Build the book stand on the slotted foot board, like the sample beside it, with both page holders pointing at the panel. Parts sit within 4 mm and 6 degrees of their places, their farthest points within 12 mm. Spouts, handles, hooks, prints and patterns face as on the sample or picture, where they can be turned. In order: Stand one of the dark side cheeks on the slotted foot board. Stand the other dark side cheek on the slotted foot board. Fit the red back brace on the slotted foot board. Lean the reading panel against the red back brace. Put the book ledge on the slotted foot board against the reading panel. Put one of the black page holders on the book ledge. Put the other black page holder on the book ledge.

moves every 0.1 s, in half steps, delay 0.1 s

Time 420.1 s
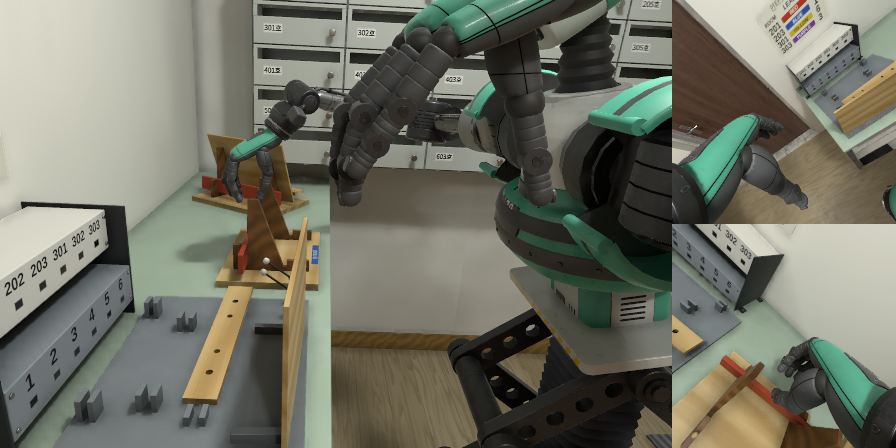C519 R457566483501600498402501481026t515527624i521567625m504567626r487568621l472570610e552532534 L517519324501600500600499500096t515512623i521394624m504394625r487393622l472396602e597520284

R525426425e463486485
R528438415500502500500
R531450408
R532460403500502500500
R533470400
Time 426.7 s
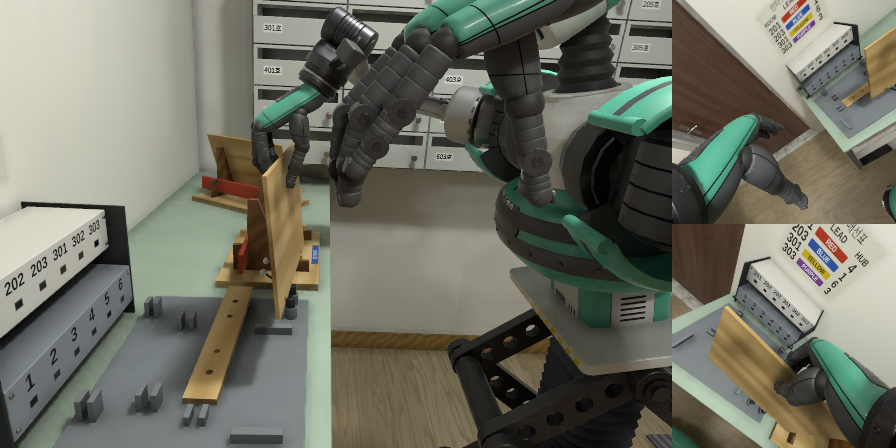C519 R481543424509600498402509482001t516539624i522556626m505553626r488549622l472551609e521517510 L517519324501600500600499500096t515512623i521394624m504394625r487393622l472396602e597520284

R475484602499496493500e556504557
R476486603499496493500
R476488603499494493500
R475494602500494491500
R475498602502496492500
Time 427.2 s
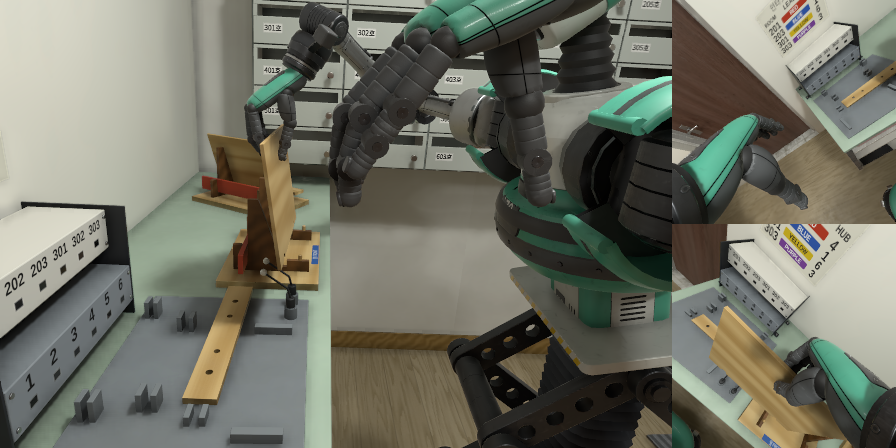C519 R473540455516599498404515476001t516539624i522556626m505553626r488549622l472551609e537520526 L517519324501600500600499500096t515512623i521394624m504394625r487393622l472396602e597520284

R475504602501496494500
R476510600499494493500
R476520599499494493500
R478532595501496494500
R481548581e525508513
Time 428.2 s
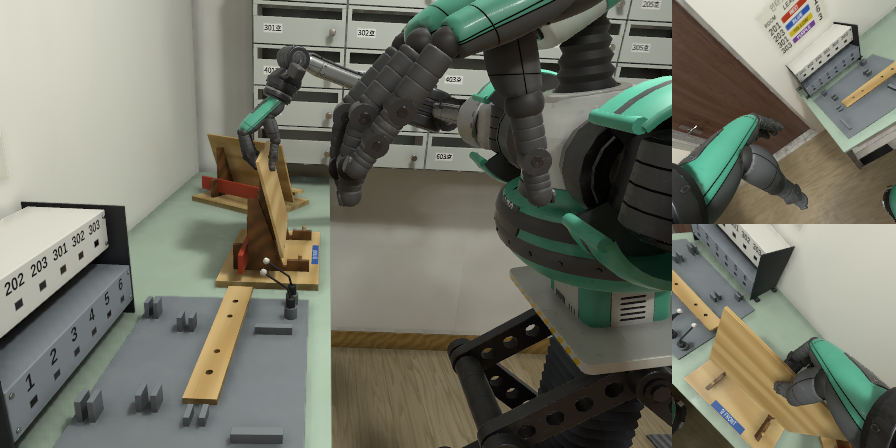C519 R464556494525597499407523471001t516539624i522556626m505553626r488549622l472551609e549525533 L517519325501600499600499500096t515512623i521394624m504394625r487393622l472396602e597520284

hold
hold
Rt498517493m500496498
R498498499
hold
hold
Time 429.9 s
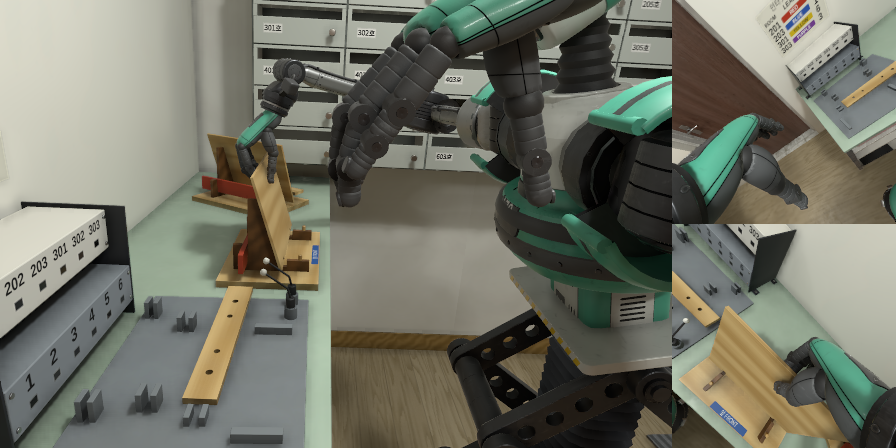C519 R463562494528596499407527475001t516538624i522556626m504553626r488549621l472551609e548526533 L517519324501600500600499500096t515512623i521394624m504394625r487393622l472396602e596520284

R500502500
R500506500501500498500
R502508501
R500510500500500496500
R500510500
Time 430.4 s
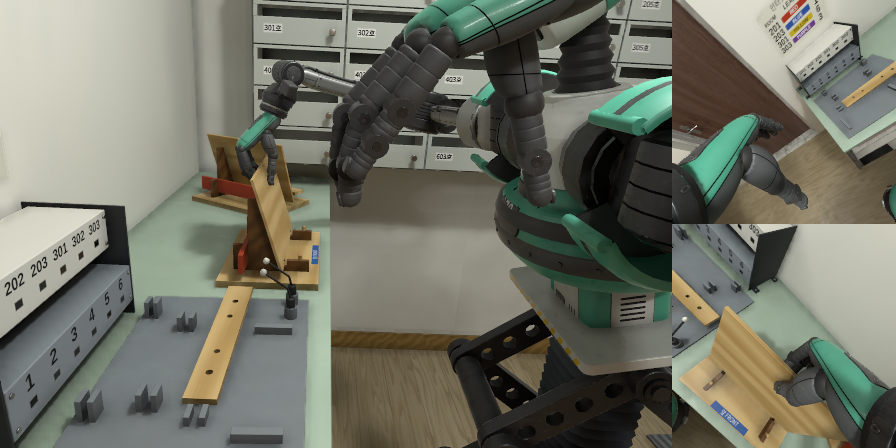C519 R463563494529596500407528475001t516538624i522556626m504553626r488549621l472551609e548527532 L517519324501600500600499500096t515512623i521394624m504394625r487393622l472396602e596520284

R498512499500500496500
R497512501500500496500
R498512499500500496500
R498506499
hold
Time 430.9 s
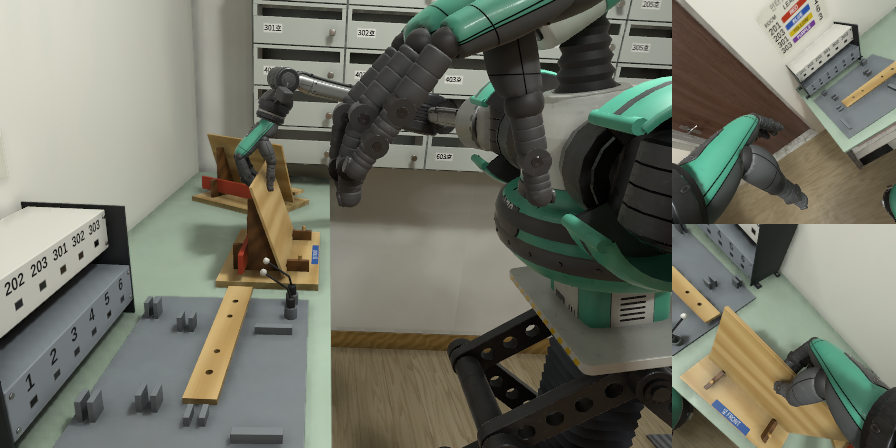C519 R463567494533595500408531475001t516538624i522555625m504553626r488549621l472551609e546528531 L517519324501600500600499500096t515512623i521394624m504394625r487393622l472396602e596520284

hold
R502502501t498513496i499492497m500497499r500498499
Rt499504499i500497499m500499500r500499500
Rt500499500i500501500m500501500r500501500l500501500
Rt500499500l500502500
Rt500499500i500502500m500502500r500502500l500503500
Rt500498500i500503500m500503500r500503500l500503500
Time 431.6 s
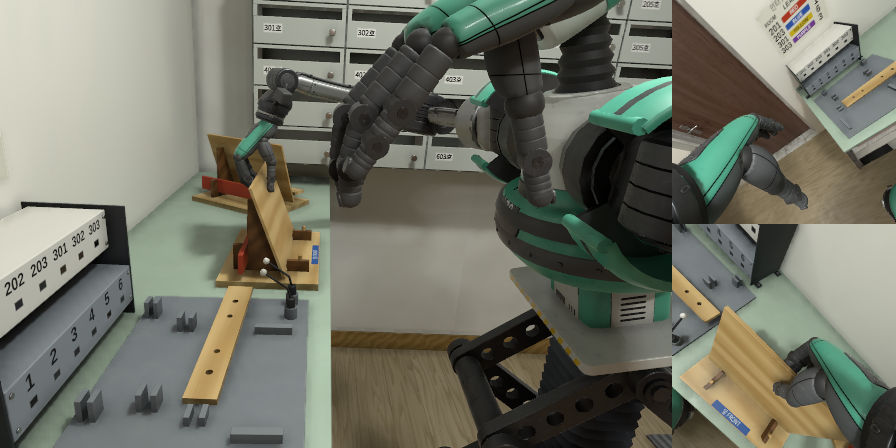C519 R463567494533595500408532475004t516536625i522557626m504554626r488550621l472552609e546528531 L517519324501600500600499500096t515512623i521394624m504394625r487393622l472396602e597520284

Rt500494500i500506500m500507500r500508500l500506500
Rt499491500i500509500m500512500r500513500l500513500
Rt499493500i499506500r500510500l500513500
Rm500505500r500509500l500509500
Rl500504500
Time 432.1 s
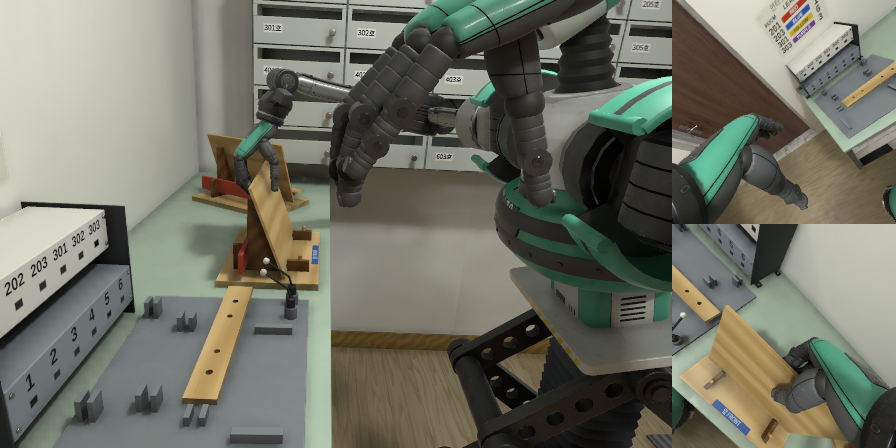C519 R463567494533594500408532475023t515528625i521566626m504566626r488563621l472566609e546528532 L517519324501600500600499500096t515512623i521394624m504394625r487393622l472396602e596520284

hold
hold
hold
R498496499
R494484499
R489470499
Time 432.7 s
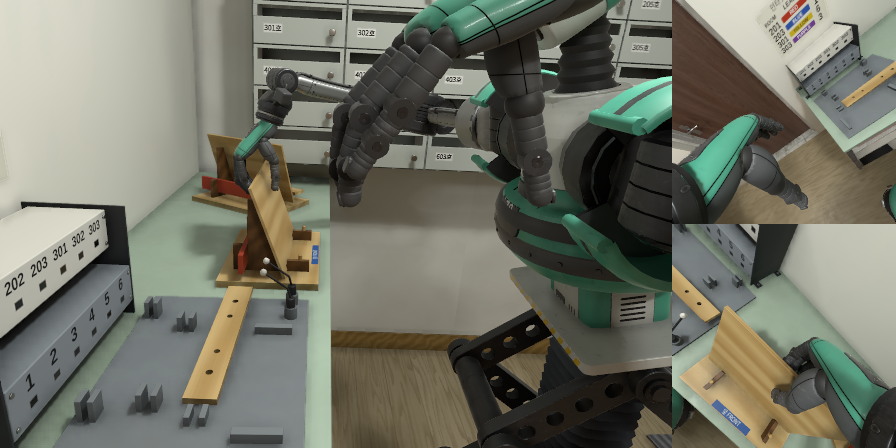C519 R463566494533595500408532475024t515527625i521566626m504566626r488567621l472568609e546528531 L517519324501600500600499500096t515512623i521394624m504394625r487393622l472396602e596520284

R485454499
R480442499e474480486
R480446499
R487458500
R494478499
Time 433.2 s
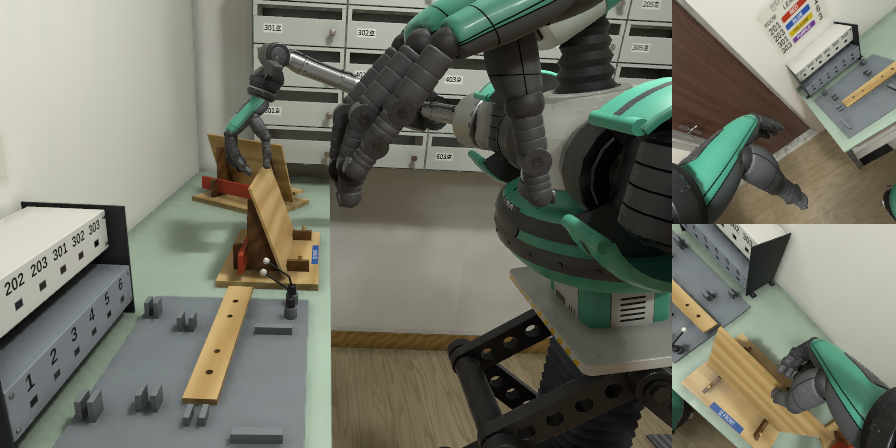C519 R458554493533594500408532475024t515527625i521566626m504566626r488567621l472568609e541524529 L517519324501600500600499500096t515512623i521394624m504394625r487393622l472396602e596520284

hold
hold
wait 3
R501500503
hold
hold
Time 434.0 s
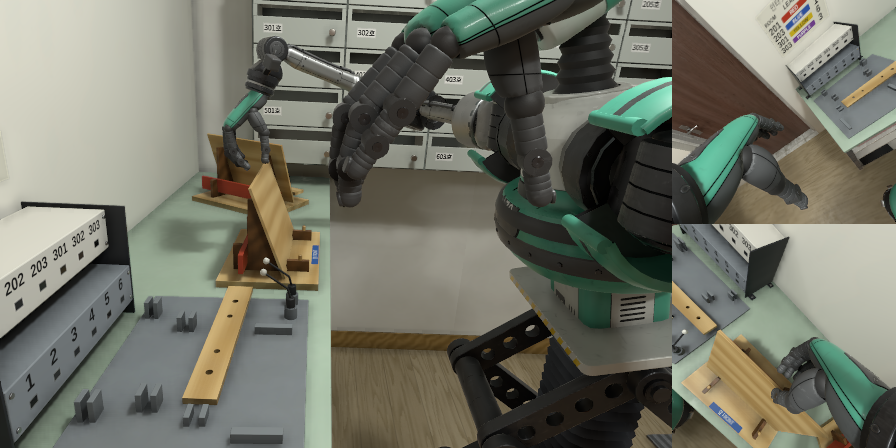C519 R458552494533595500408532475024t515527625i521566626m504566626r488567621l472568609e539523528 L517519324501600500600499500096t515512623i521394624m504394625r487393622l472396602e596520284

hold
Rt500499500i500502500m500500499
Rt500491501i499512502m500492494r500495498l500499500
Rt500477502i497526502m501479476r501480485l503487495
Rt500469499i495530499m501479461r502473466l507473480
Rt500471497i495526496m502488461r502481455l507473462
Rm501498475r501494463l503487462
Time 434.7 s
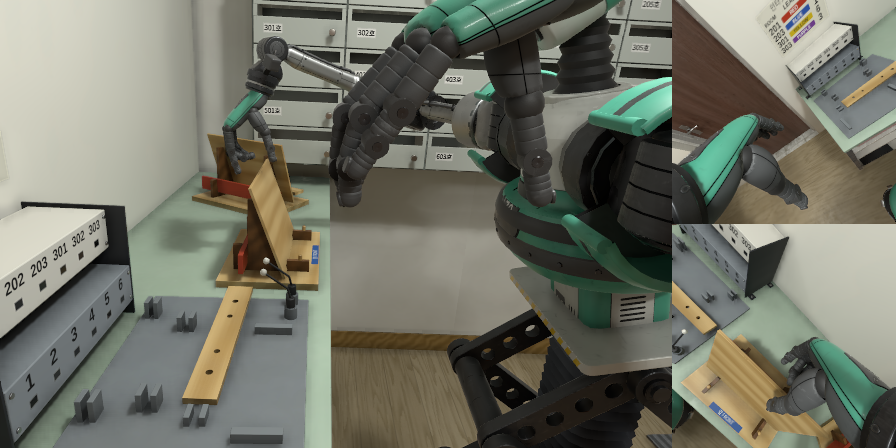C519 R458552494533595500408532475047t515506626i518591628m505545600r489546604l476552602e539523528 L517519324501600500600499500096t515512623i521394624m504394625r487393622l472396602e596520284

Rl500498474
Rr500502495l500500491
Rm500500499r500500498l501500498
Rr500500499l500500498
Rl500501497
Rl500500498
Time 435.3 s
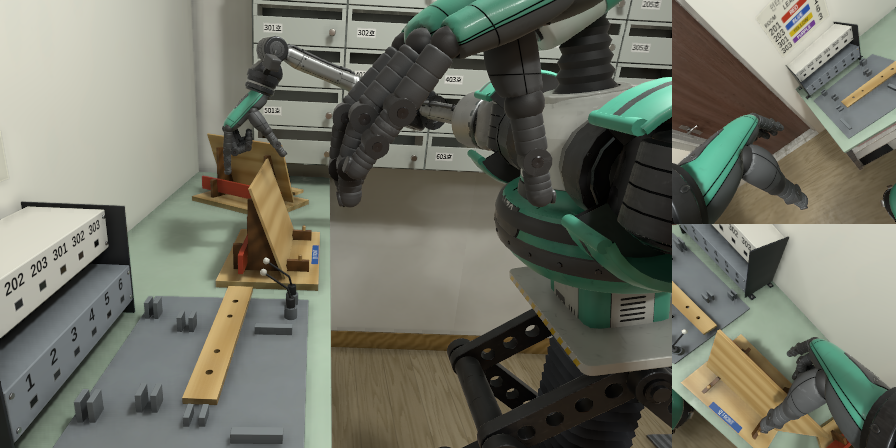C519 R458552494533595500408532475071t515488623i515605624m506543575r490540567l479539562e539523528 L517519324501600500600499500096t515512623i521394624m504394625r487393622l472396602e596520284

Rl500500499
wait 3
R502492483t500503501i500491502
R502486462t500508501i500485502
R502492433502502505500t500511501i500484501
R504504412501506512500t500512500i500488500
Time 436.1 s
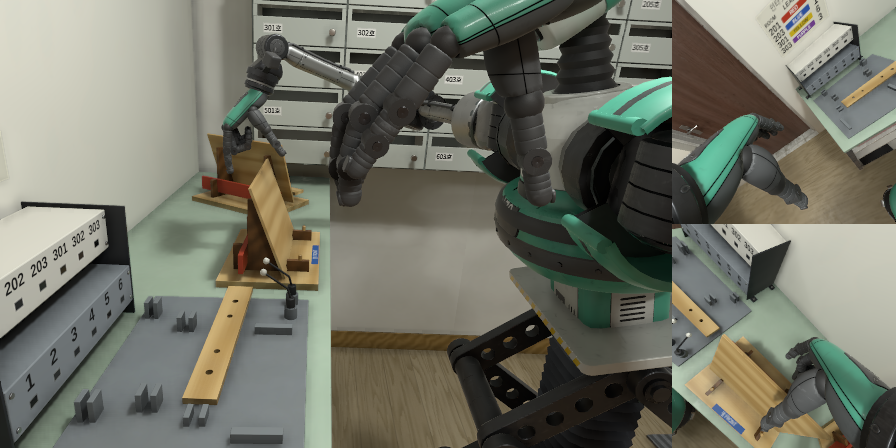C519 R458551490533595500408532475063t515492624i515596625m506543575r490540566l478539560e538523527 L517519325501600500600499500096t515512623i521394624m504394625r487393622l472396602e596520284

R508516397501508514500t500511500i500496500
R506522396500510516500t500511500i500495500e485502490
R506528396502510517500t500505500i500494500m500500499r500500499l500500499
R506532396503508515500t500501500i500499500r500500499
R505536398503508515500t500501500i500498500
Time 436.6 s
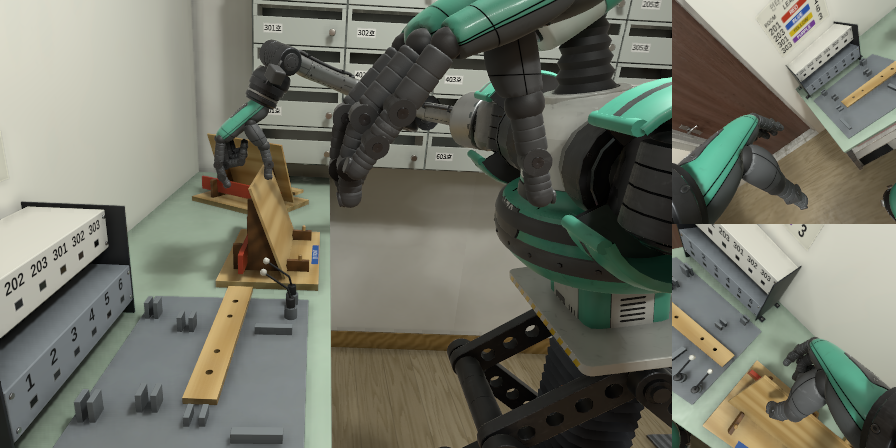C519 R459556464520598500404520483040t515509624i515583625m506543574r490540566l478539560e534524524 L517519324501600500600499500096t515512623i521394624m504394625r487393622l472396602e596520284

R506538401503510515500t501509500i501492500m500500499r500500499l501500499
R507542402503510515500t500501500i501500500m500500501r500500501l501500500
R506544401503508515500t500500499i500503500m500500501e455512449
R506550404503508515500t500498500l500500501e454512441
R506554405503508515500
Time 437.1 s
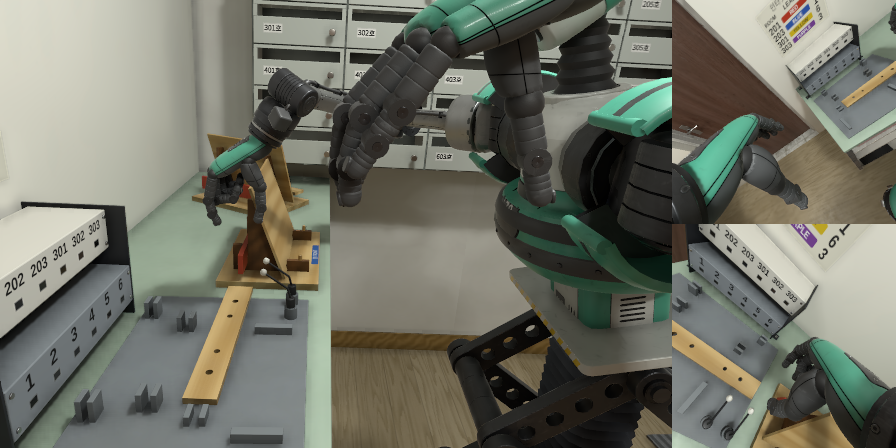C519 R460567437507600502401507491036t515511624i516581626m506543574r490540566l479539559e523528513 L517519324501600499600499500096t515512623i521394624m504394625r487393622l472396602e596520284

R505560410504508514500
R504562416505506512500
R505572428502504508500
R503576440502502505500e480530444
R502564462
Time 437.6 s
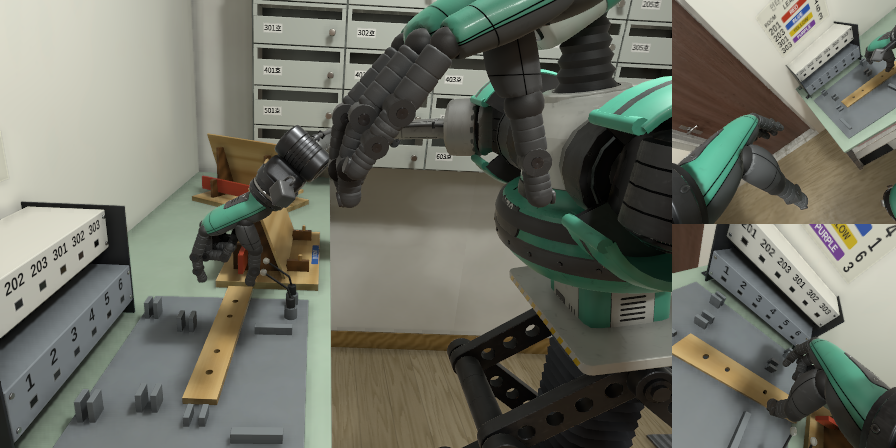C519 R461583414496600506400496497037t515511624i515583626m506543575r490540566l479539560e512536495 L517519324501600500600499500096t515512623i521394624m504394625r487393622l472396602e597520284

R502546483
R502526496
hold
hold
R500498500
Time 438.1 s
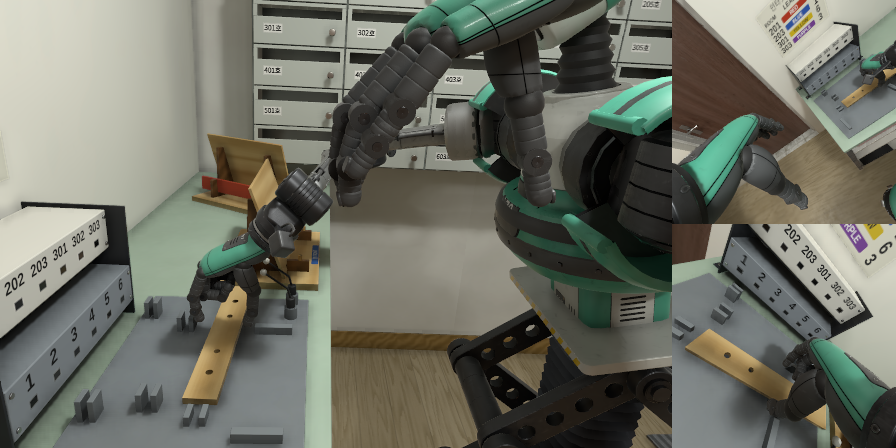C519 R461594409495600506400495497037t515511624i515583626m506543575r490540566l479539560e511540490 L517519324501600500600499500096t515512623i521394624m504394625r487393622l472396602e596520284

hold
hold
R498512499499502497500
R499526497
R499532497499502497500
R500526500
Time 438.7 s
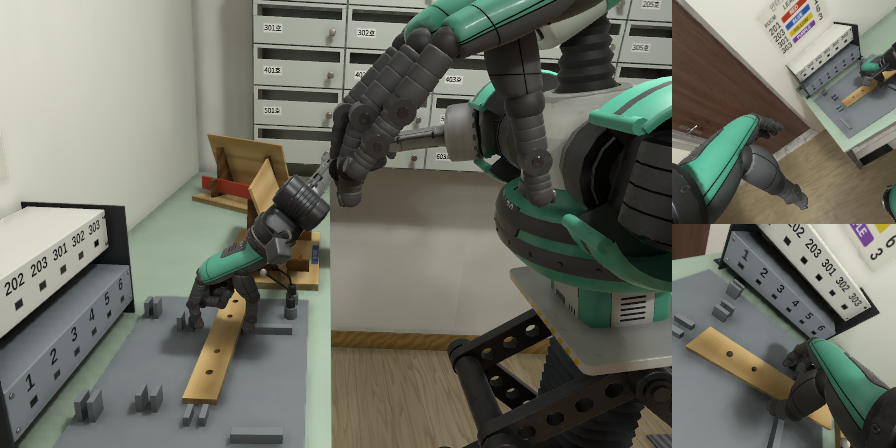C519 R461598408497600506400497498037t515511624i515583626m506543575r490540566l479539560e511541489 L517519324501600500600499500096t515512623i521394624m504394625r487393622l472396602e597520284

R502516501
hold
R500500500
Rt500504500i500498500
Rt500506500i500495500
hold
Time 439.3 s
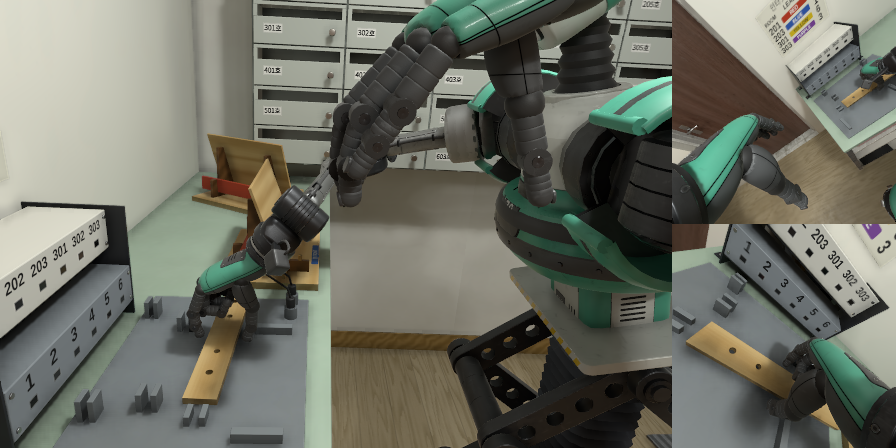C519 R461601409497600506400497499034t515513624i515582626m506543575r490540566l479539560e511543488 L517519324501600500600499500096t515512623i521394624m504394625r487393622l472396602e597520284

Rt500504500i500495500
Rt500503500i500495500
Rt500503500i500495500
Rt500504500i500494500
Rt500502500i500497500
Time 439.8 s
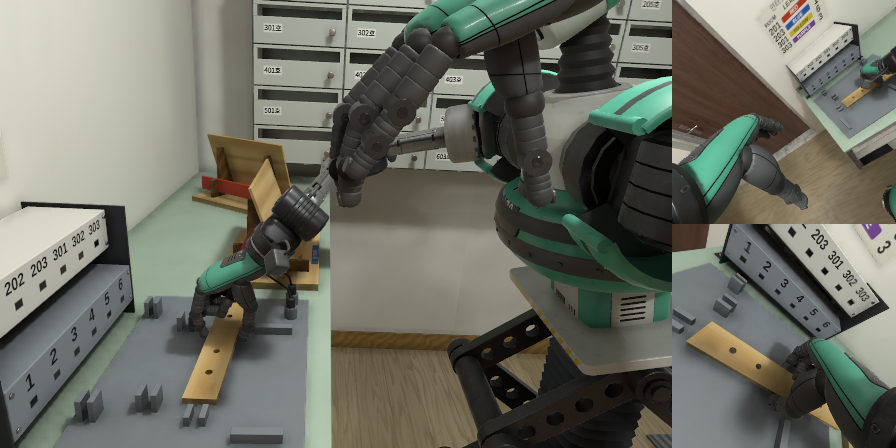C519 R461601408497600505400497499026t515518625i515574626m506543575r490540566l479539560e511543488 L517519324501600500600499500096t515512623i521394624m504394625r487393622l472396602e597520284

Rt500507499i501493499m500500498r500500498l500500499
Rt500513497i501488497m500500497r500500497l501500497
R500498500t501515497i502486497m500500497r500500497
R500486500t501516497i502485497m500500497r500500497l501501497
R500472500m500500497r500500497
R500464500i501485497m500500497r500500497l500500498e496478503
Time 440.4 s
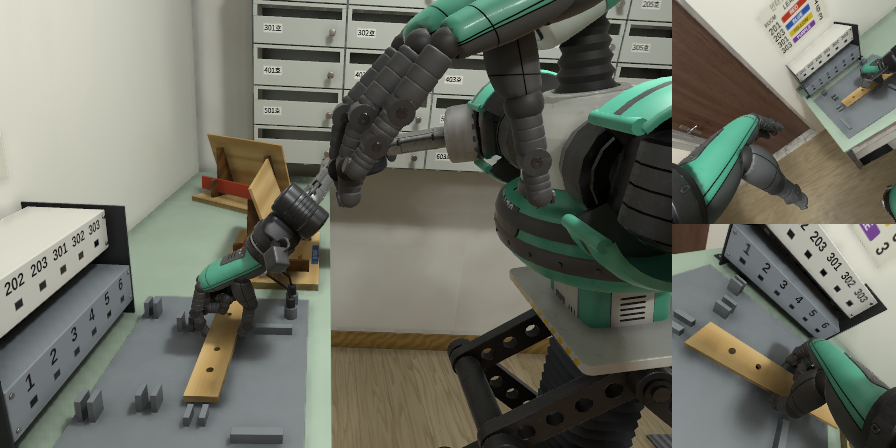C519 R461598408497600505400497499023t515520624i516573626m506544570r490540562l479540556e511542489 L517519324501600500600499500096t515512623i521394624m504394625r487393622l472396602e596520284

R500462500m500500497r500500497l500500498
R502476501
Rm500500497r500501497l500501498
R500498500
Rm500500497l500501498
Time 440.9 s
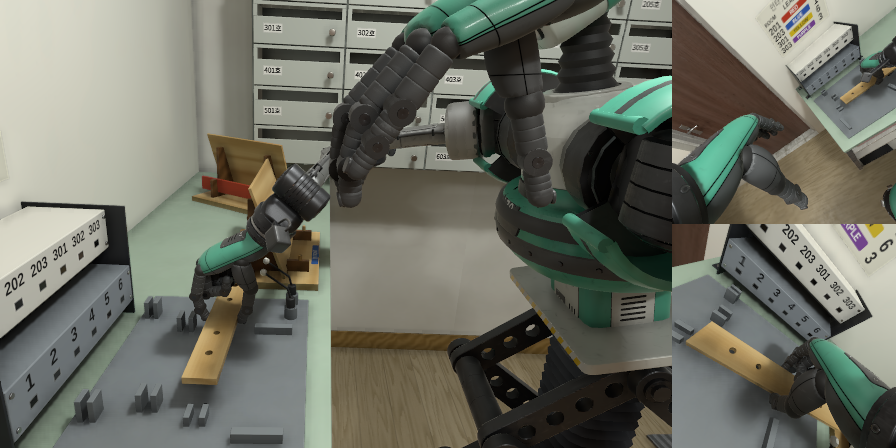C519 R461593408497600505400497499023t515520624i515573625m506544566r490540558l479540553e511539489 L517519324501600500600499500096t515512623i521394624m504394625r487393622l472396602e597520284

Rm500501498r500501499
hold
R500488500
R499468502m500501499r499501499l500501499
R500440504
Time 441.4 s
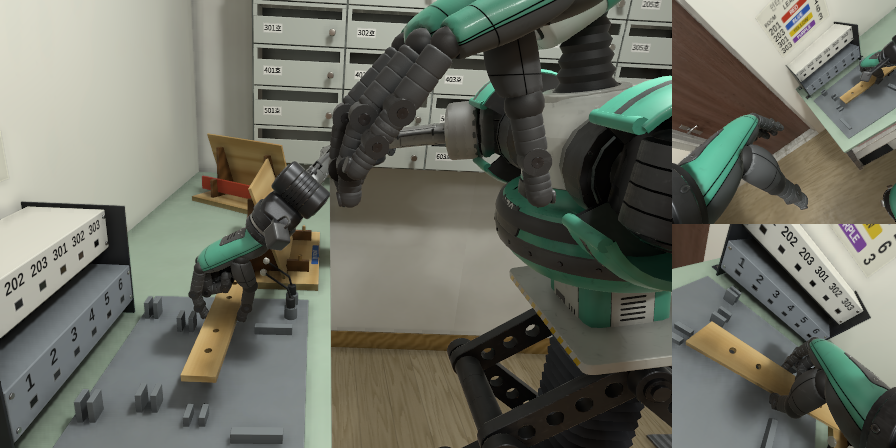C519 R461590409497600506400497499024t515520624i515573625m506545563r490542557l478541551e511538489 L517519324501600500600499500096t515512623i521394624m504394625r487393622l472396602e597520284

R500416509
R498400517e498454512
R497396523e501448519
R495396534e506452523
R492400544e510458528
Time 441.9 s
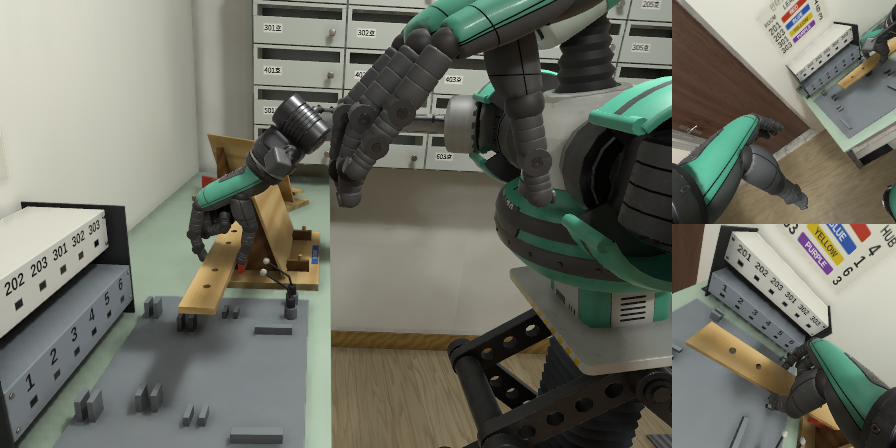C519 R460568413497600506400497499024t515520624i515573625m506545563r490542556l478542551e510529492 L517519324501600500600499500096t515512623i521394624m504394625r487393622l472396602e597520284

R492406553499500497500e515464535
R493412564e522468544
R493422576498500499500e529474552
R495432586e534480555
R500446593498498499500e542490561
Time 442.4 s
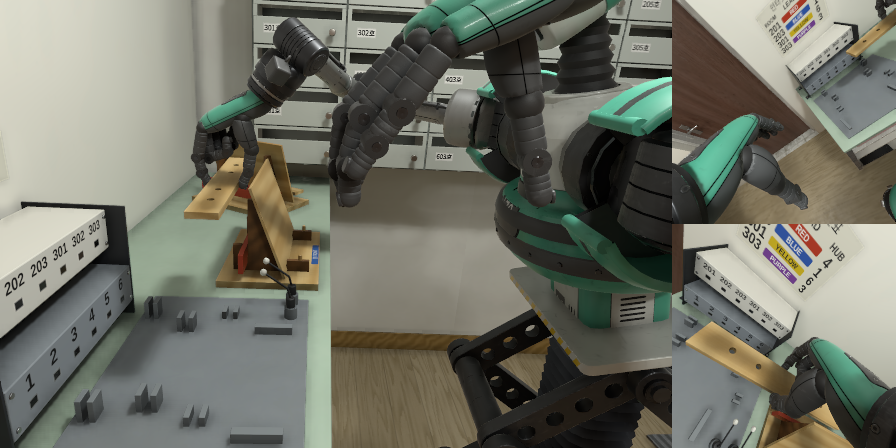C519 R458543432498600504400498499024t515520624i515573625m506545563r490542556l478542551e517519506 L517519324501600500600499500096t515512623i521394624m504394625r487393622l472396602e596520284

R506458599497498501500e551496566
R515476603e561502572
R523490605498500499500
R529504602
R537518600498500499500
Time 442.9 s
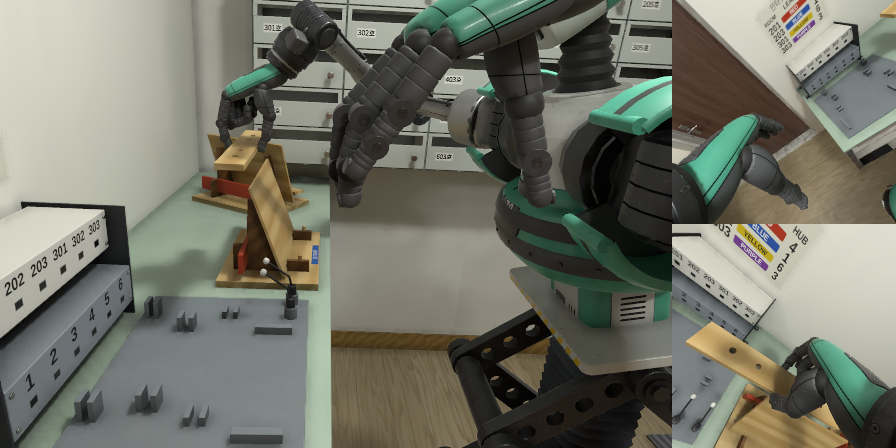C519 R462538459497600502400497498024t515520624i515573625m506545563r490542556l478542551e534520524 L517519324501600500600499500096t515512623i521394624m504394625r487393622l472396602e597520284

R543530593
R546542588498500499500
R547552582
R546562575498500499500
R542572566
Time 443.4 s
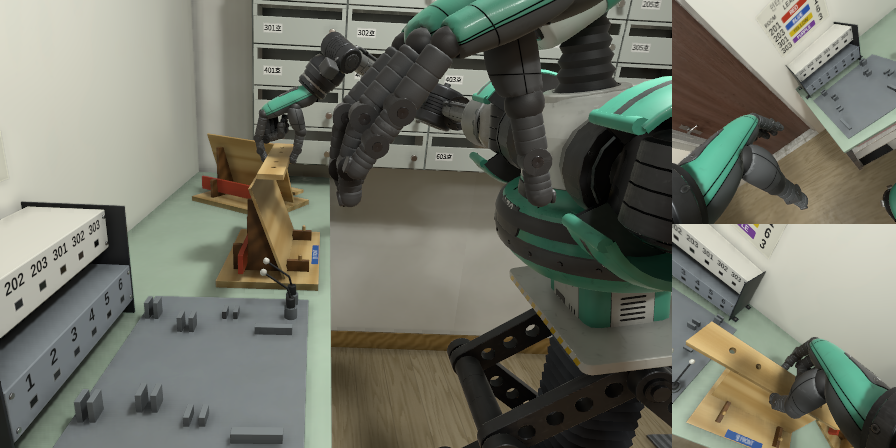C519 R473548480497600501400497498024t515520624i515573625m506545563r490542556l478542551e556524536 L517519324501600500600499500096t515512623i521394624m504394625r487393622l472396602e597520284

R539582559
R533588549
R528594540500498500500
R520598531
R514598521
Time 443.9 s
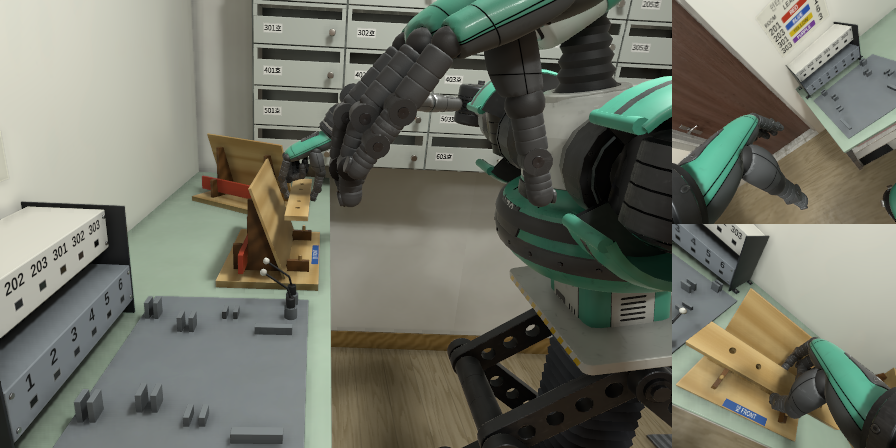C519 R482572494497600500400497497024t515520624i515573625m506545563r490542556l478542551e580522539 L517519324501600500600499500096t515512623i521394624m504394625r487393622l472396602e597520284

R509586512e504508500
R504566505
R502538501
R500516500
hold
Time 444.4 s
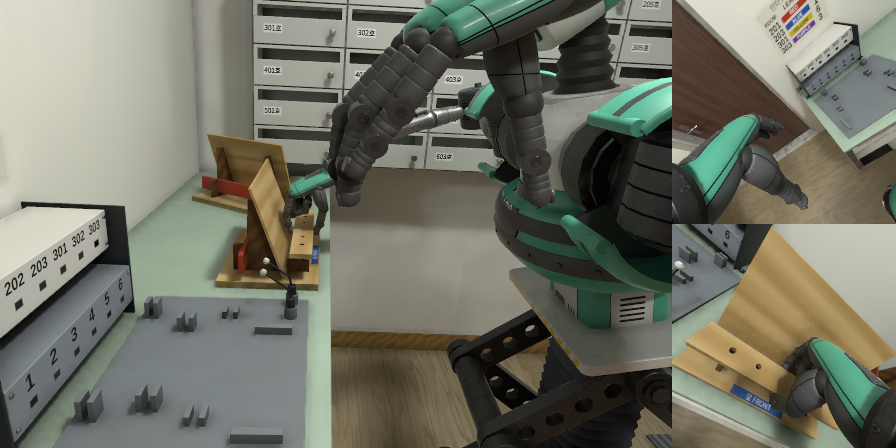C519 R484589496498600500400498497024t515520624i515573625m506545563r490542556l478542551e582523539 L517519324501600500600499500096t515512623i521394624m504394625r487393622l472396602e596520284

R500498500
hold
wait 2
R500496500
hold
hold
